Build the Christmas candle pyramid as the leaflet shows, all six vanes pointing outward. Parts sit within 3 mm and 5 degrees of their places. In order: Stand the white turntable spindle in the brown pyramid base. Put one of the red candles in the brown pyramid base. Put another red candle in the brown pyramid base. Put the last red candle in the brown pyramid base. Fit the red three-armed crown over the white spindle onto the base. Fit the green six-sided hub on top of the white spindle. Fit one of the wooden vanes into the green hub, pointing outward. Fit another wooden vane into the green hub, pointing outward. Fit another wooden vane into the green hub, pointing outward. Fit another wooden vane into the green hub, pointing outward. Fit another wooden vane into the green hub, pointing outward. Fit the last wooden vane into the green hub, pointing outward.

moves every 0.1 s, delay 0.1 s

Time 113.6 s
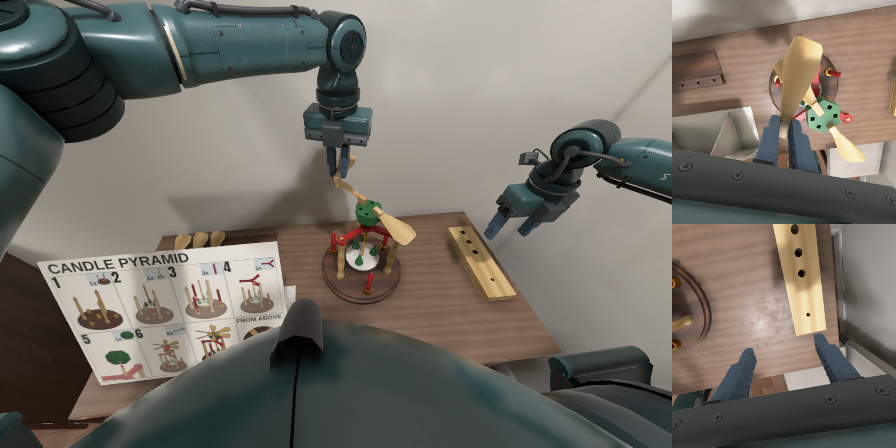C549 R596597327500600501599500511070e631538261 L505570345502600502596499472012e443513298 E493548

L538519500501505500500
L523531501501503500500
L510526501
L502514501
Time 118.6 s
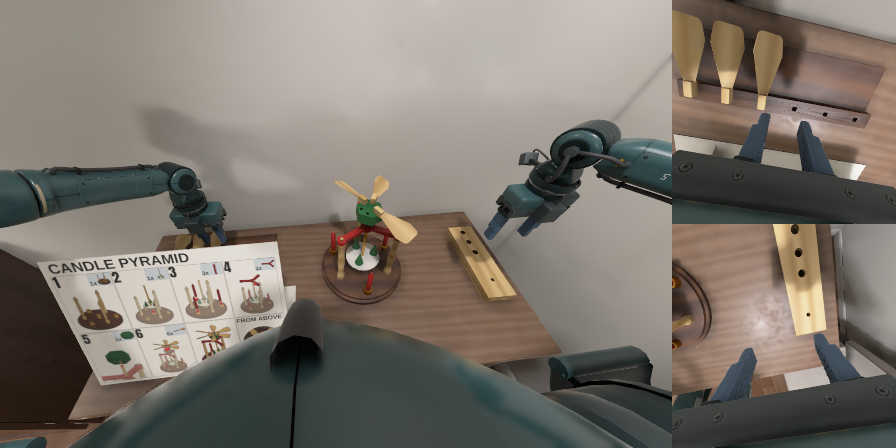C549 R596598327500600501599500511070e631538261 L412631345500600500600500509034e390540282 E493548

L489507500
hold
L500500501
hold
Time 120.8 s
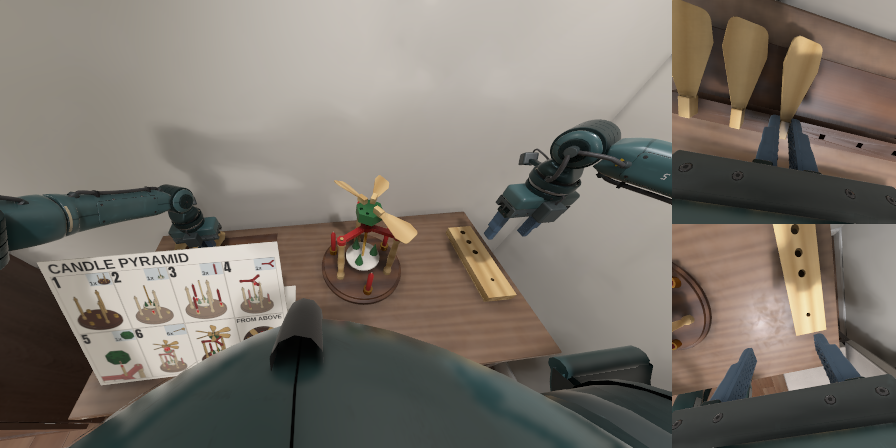C549 R596597327500600501599500511070e631538261 L405644345500600500599500514012e392548283 E493548

L500498500502500500500
L500496500503499499500
L500490499502499499500
L502481499501502500500
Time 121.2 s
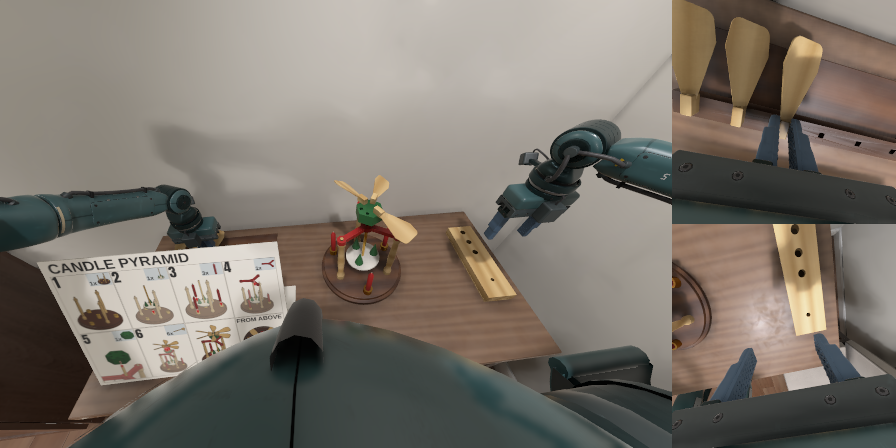C549 R596597327500600501599500511070e631538261 L405642345501600503599499515012e391547282 E493548

L513467498500513501500
L526457497499525501500
Re501500500 L538457496499535501500e502474502
L545462494498541501500e508476507
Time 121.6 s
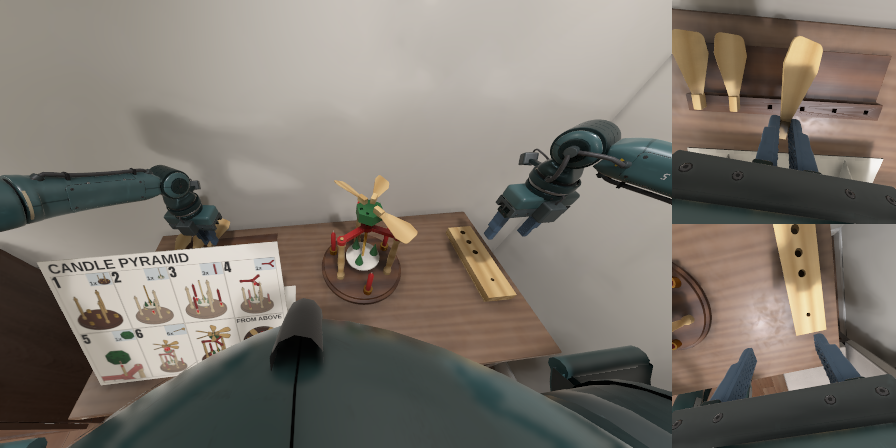C549 R596597327500600501599500511070e631538261 L413627344500600503599500488012e388539280 E493548

L547467494498544501500e511482509
L548471494498545501500e514486511
L548473494498546501500e517488513
L548474494498545500500e519488513
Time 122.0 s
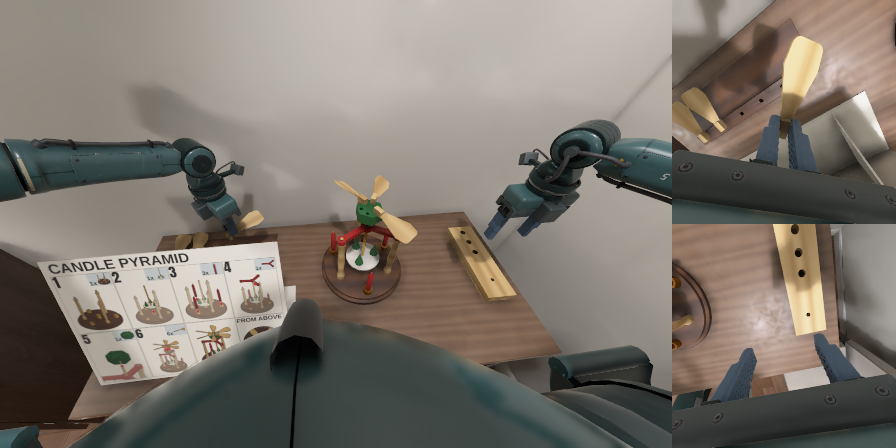C549 R596597327500600501599500511070e631538261 L434613341499600501570501428012e392531283 E493548

L548475495498545500500e521488513
L548476495498545500500e523492514
L548477494498545500500e525492514
L548479494498545499500e528492514
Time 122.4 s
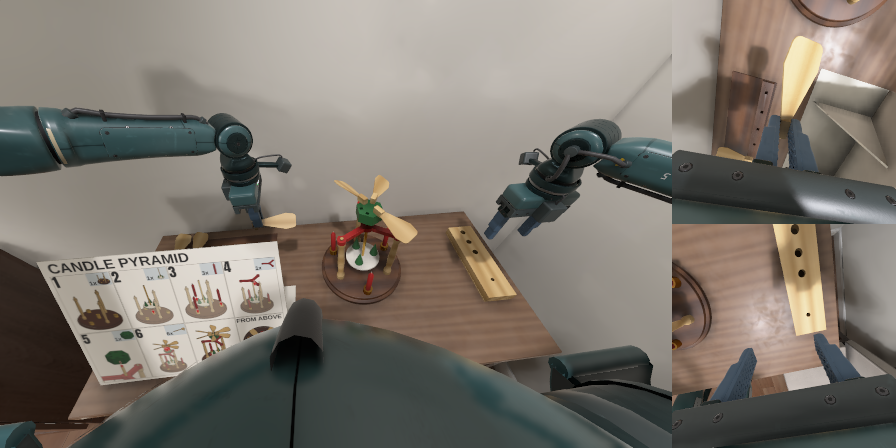C549 R596597327500600501599500511070e631538261 L456601339498600499508499400012e402526290 E493548

L548479495498546499500e531493514
L548478495498546499500e532495513
L547479495498545499500e532496511
L548480494497545498500e535496510
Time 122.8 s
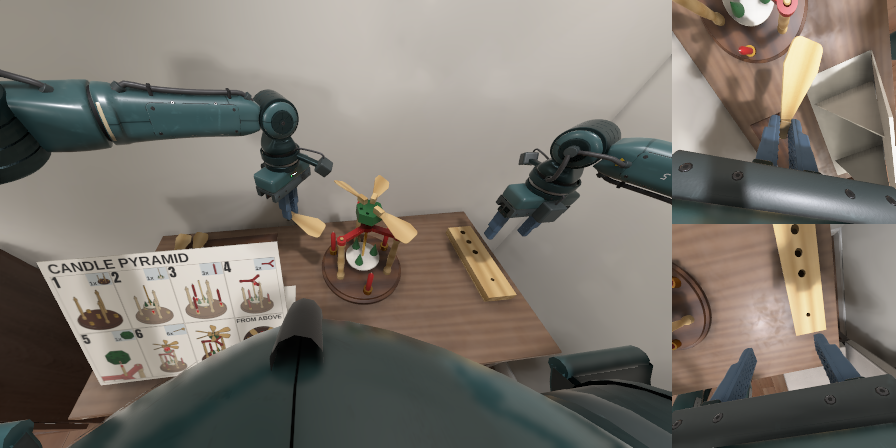C549 R596597327500600501599500511070e631538261 L477592336498600497441496419012e415523296 E493548

L548480494497545498500e538497509
L548480495498545498500e539498507
L548482495498545498500e542499505
L547485494497545498500e543502503
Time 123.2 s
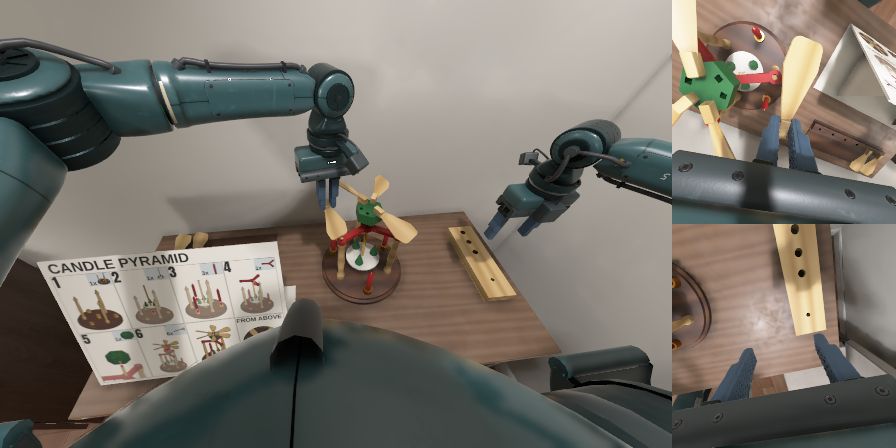C549 R596597327500600500599500511070e631538261 L498583334497600495403496475012e432521300 E493548

L546490495497543497500e543504501
L540497496498538497500e538505499
L523504497499523498500
L507507499
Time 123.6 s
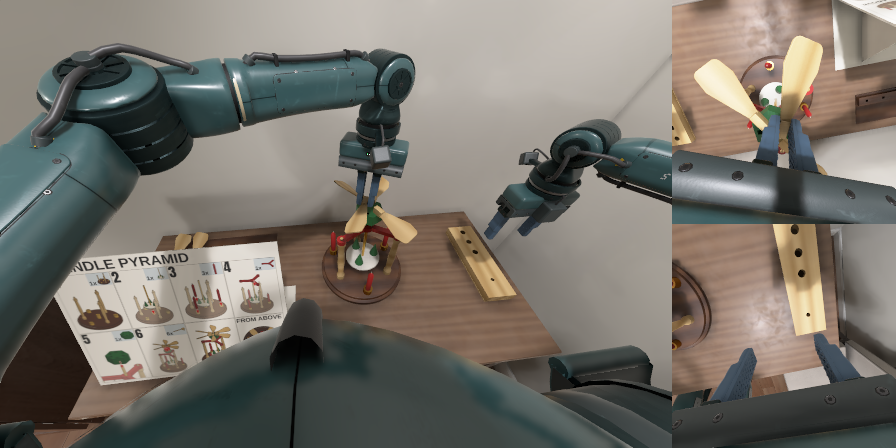C549 R596597327500600501599500511070e631538261 L517580332496600493406499534012e451522300 E493548

L500505501
L499502500500500500500
L500500500
L500500500
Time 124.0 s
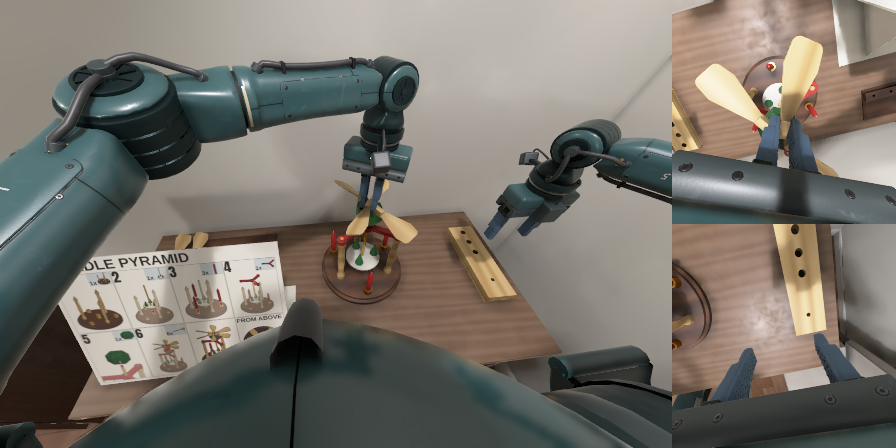C549 R596597327500600501599500511070e631538261 L517581332497600493407499536012e452524300 E493548

hold
L499501499501500500500
L499503499502500499500
L500504499
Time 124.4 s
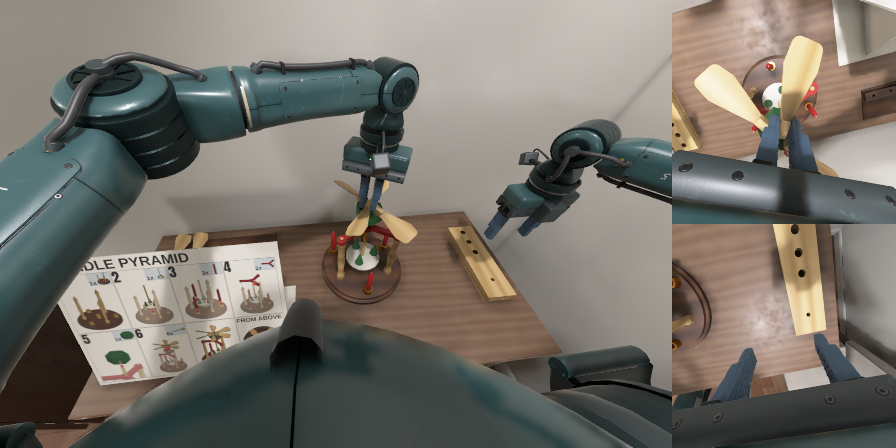C549 R596597327500600501599500511070e631538261 L517582331497600494407499536012e452524300 E493548

L500505500
L500506500
L500506500
L499506500
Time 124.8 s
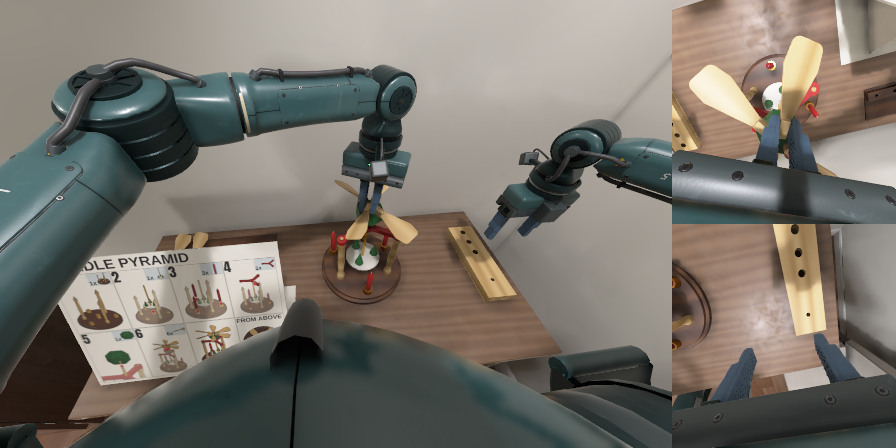C549 R596597327500600501599500511070e631538261 L517584331497600495407500536012e451525301 E493548

L499506500
L500505500
L500503500
hold
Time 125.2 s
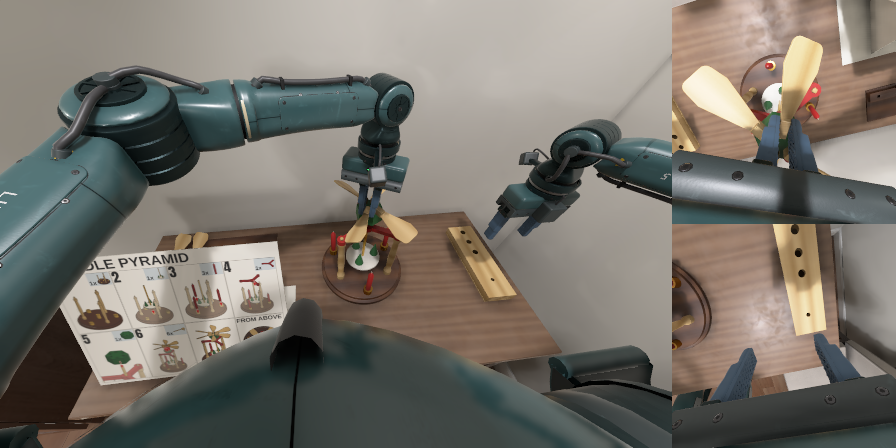C549 R596597327500600501599500511070e631538261 L517586331497600495407500536012e451526301 E493548

L500501500
hold
L500501500500500500510
L500501500500500500503
